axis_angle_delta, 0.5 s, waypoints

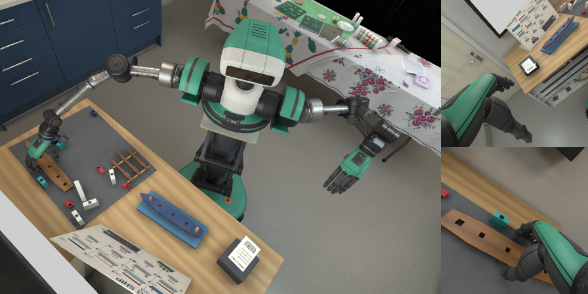R 449 -702 28, 4 8 -100, 89 -45 0, 64, tips 15 7 124, 21 86 126, 4 87 126, -13 87 121, -28 89 109. L 297 412 364, 0 0 -100, -87 49 1, 96, tips 15 12 123, 21 -106 124, 4 -106 125, -13 -107 122, -28 -104 102. Base. Camera 894 -8 1146, -59 -1 -81, -25 95 17

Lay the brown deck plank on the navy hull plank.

right position: 0.0 0.0 -0.7; rotation: -0.57 -0.68 -0.47 0.1; gripper: 5.8; thumb: 0.0 0.4 0.0; index: 0.0 -0.3 0.0; middle: 0.0 -0.4 0.0; ring: 0.0 -0.4 0.0; little: 0.0 -0.6 0.0
left position: 0.0 0.0 0.0
base: 0.0 0.0 0.0
